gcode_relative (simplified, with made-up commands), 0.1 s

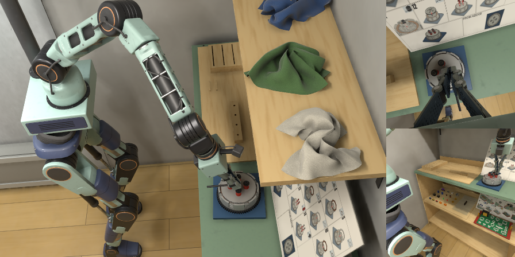R 546 -403 984, 37 -2 -93, -4 -100 0, 4. Base. Camera 476 -1106 2109, -2 63 -77, 99 -8 -9

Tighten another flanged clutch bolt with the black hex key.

G91 G1 X0.0 Y0.0 Z0.0 A0.0 B0.0 C0.0 S0.0
